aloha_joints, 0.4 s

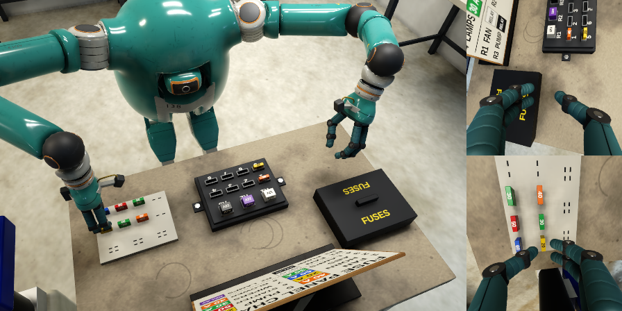R joints 125 88 -101 112 -79 74 -133, 488 -307 76, 10 0 -99, 99 -1 10, 18, tips 0 -18 145, 12 17 147, -12 17 147. L joints 83 87 -41 98 -71 81 -145, 536 291 149, 21 -39 -90, -98 -5 -20, 32, tips 0 25 146, 12 -24 147, -12 -24 147. Torso joints 413. Base. Camera 948 -156 814, -57 23 -79, 35 94 1
[1.444, 1.515, -0.718, 1.711, -1.237, 1.410, -2.539, 0.25, 0.000, 0.025, 0.146, 0.012, -0.024, 0.147, -0.012, -0.024, 0.147, 2.174, 1.541, -1.763, 1.949, -1.378, 1.291, -2.317, 0.15, 0.000, -0.018, 0.145, 0.012, 0.017, 0.147, -0.012, 0.017, 0.147, 0.413, 0.000, 0.000, 0.000]

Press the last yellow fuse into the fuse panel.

[1.444, 1.514, -0.718, 1.710, -1.238, 1.411, -2.539, 0.25, 0.000, 0.025, 0.146, 0.012, -0.024, 0.147, -0.012, -0.024, 0.147, 2.146, 1.542, -1.771, 1.949, -1.401, 1.266, -2.322, 0.15, 0.000, -0.018, 0.145, 0.012, 0.017, 0.147, -0.012, 0.017, 0.147, 0.413, 0.000, 0.000, 0.000]
